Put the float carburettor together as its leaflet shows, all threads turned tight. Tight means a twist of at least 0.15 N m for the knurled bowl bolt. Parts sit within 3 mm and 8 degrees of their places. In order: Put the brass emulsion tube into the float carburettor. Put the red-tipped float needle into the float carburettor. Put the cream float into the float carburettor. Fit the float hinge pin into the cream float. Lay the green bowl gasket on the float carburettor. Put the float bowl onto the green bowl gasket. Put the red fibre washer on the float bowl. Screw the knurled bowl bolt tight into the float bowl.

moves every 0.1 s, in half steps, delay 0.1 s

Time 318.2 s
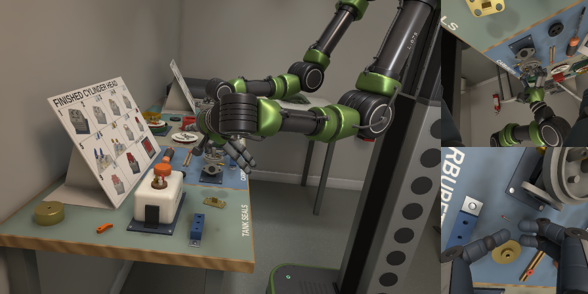C521 R505599492479597485418474450010t500486629i512513631m488513631e580526528 L505570438514573567417472548126t500603627i512397629m488397628e591535427

R500526500511500476500
R502526501510502478500
R502520501508502484500
R503516503
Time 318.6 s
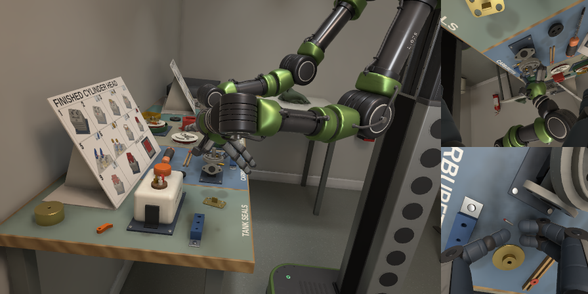C521 R505603492490599490415486449010t500486629i512513631m488513631e571520524 L505570438514573567417472548126t500603627i512397629m488397628e591535427

R503512503
R503510503501500498500
R503508503
hold
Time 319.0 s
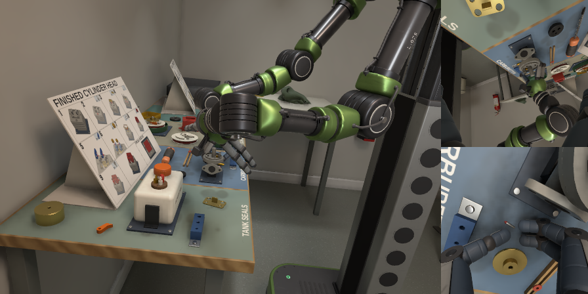C521 R505605492493599492415490449010t500486629i512513631m488513631e567517522 L505570438514573567417472548126t500603627i512397629m488397628e591535427

R504504501
Rt500499501
hold
Rt500498501
Rt500498502
hold
Rt500502502i500496500m500496500
Rt500504501i500495500m500495500
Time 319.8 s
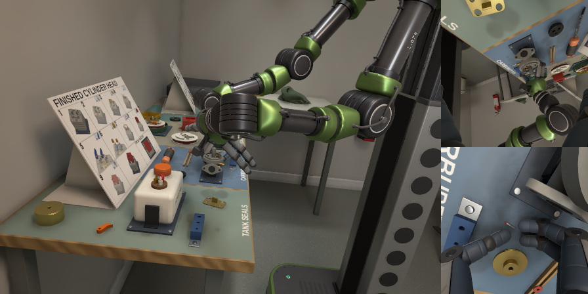C521 R505606492493599492415490449010t500487628i512513631m488513631e566516522 L505570438514573567417472548126t500603627i512397629m488397628e591535427

R502504501i500495500m500495500
Rt500504501i500495500m500495500
Rt500504501i500495500m500495500
Rt500504501
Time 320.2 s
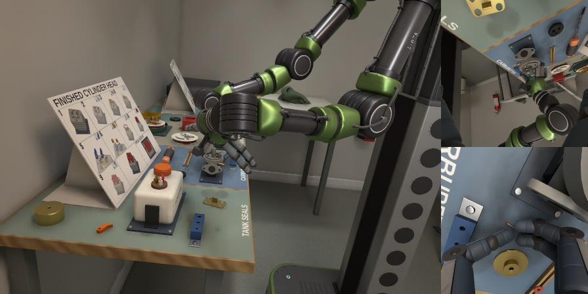C521 R505606492493599492415490449000t500491629i512508631m488508631e566516522 L505570438514573567417472548126t500603627i512397629m488397628e591535427

Rt500501500i500499499m500499499
Ri500499499m500499499
Ri500498499
Rt500500501
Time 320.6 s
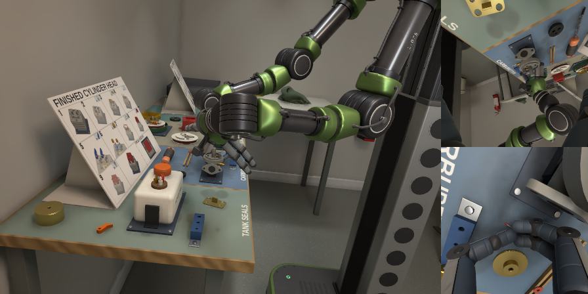C521 R505606492493599492415490449000t500494628i512505631m488505630e566516522 L505570438514573567417472548126t500603627i512397629m488397628e591535427

hold
Rm500499500
hold
hold
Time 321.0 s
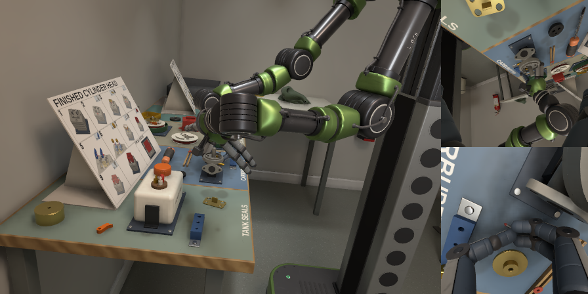C521 R505606492493599492415490449000t500494628i512505631m488505630e566516522 L505570438514573567417472548126t500603627i512397629m488397628e591535427

R501500503
R501498503
R501492503
R501488503499500502500
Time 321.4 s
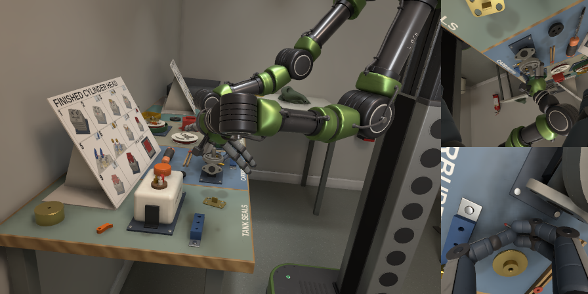C521 R505606492493599492415490449000t500494628i512505631m488505630e566516522 L505570438514573567417472548126t500603627i512397629m488397628e591535427

R502482501495500507500
R504476501493500512500
R507470503491500518500
R507466505490500522500
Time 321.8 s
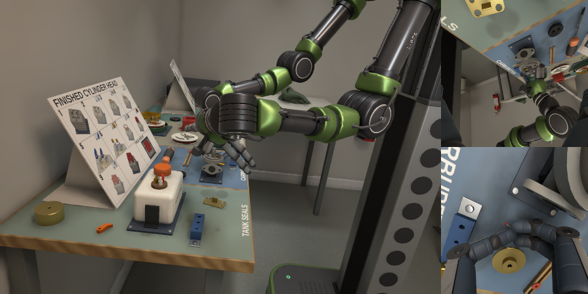C521 R505604492491599490415487449000t500494629i512505631m488505630e569519523 L504570438514573567417472548126t500603627i512397629m488397628e591535427

R507470505490500522500
R505476504491500518500
hold
R502492501
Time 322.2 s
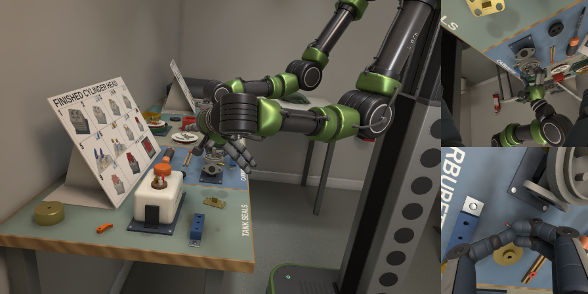C521 R505600492480597485417476450000t500494629i512505631m488505630e579526528 L505570438514573567417472548126t500603627i512397629m488397628e591535427

hold
hold
hold
R504496501500500504500
R504494501503500508500
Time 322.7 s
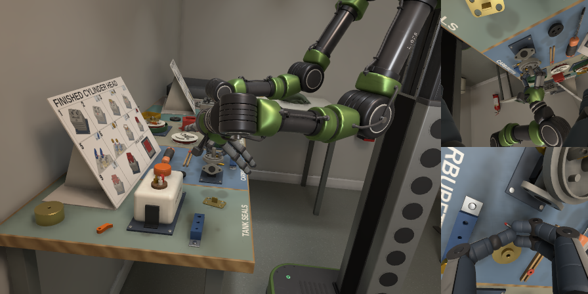C521 R505599492478596484417473450000t500494629i512505631m488505630e580527528 L505570438514573567417472548126t500603627i512397629m488397628e591535427

R504490500507500515500
R506488496509502521500
R508484495512502530500
R511482493516502536500
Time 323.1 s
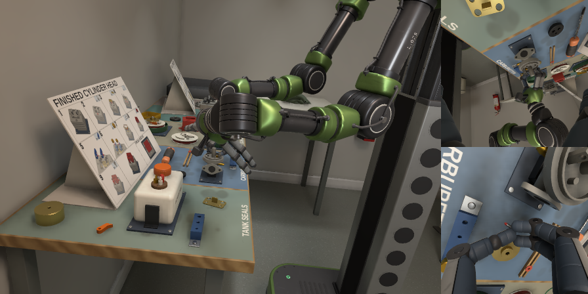C521 R505598492472595487419469450000t500494629i512505631m488505630e583528529 L505570438514573567417472548126t500603627i512397629m488397628e591535427

R509476493518504543500
R511476493521504546500
R512474492521504546500
R512476492518502548500
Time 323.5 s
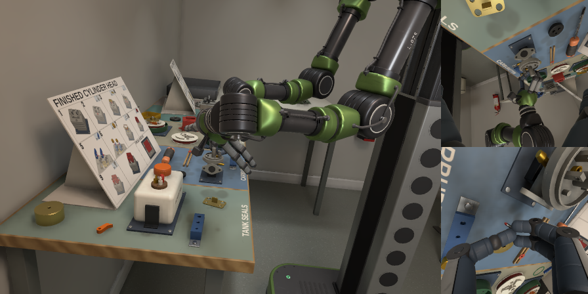C521 R506595491453588496426458448000t500494629i512505631m488505630e592532529 L505570438514573567417472548126t500603627i512397629m488397628e591535427

R510476491516500547500
R509476493514496548500
R509478493509492548500
R509478493508488548500
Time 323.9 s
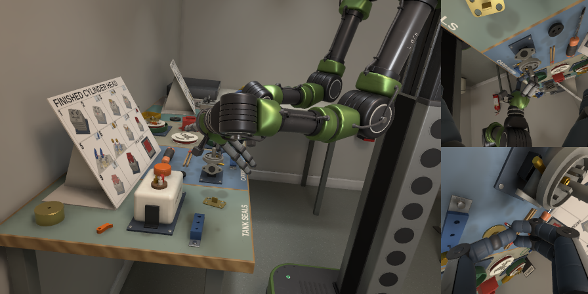C521 R507591489433574504437447443000t500494629i512505631m488505630e601534531 L505570438514573567417472548126t500603627i512397629m488397628e591535427

R511480493503484548500
R511480493501480548500
R510482495499478547500 L502498505501500503500
R508482495499478547500 L503500510
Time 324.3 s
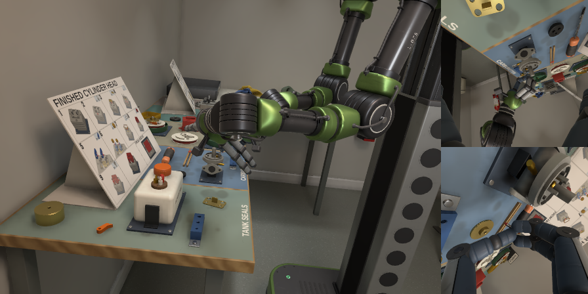C521 R507587488416555501457435438000t500494629i512505631m488505630e609537536 L505570438514573567417472548126t500603627i512397629m488397628e591535427

R508482495499478547500 L506502519502502505500
R508482495499478549500 L507504526504504506500
R508482495499476547500 L508508535505506508500
R509482493499476547500 L508508541507506509500
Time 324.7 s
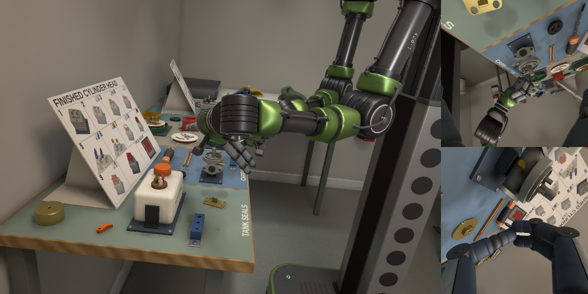C521 R508584487406533490481427434000t500494629i512505631m488505630e616538542 L505570439513573568418470548126t500603627i512397629m488397628e592535428

R506482489499476542500 L506510545509506510500
R504480484498474538500 L506510545508506512500
R500482478498474529500 L508510546508506512500
R495480473498472523500 L508510546508506512500
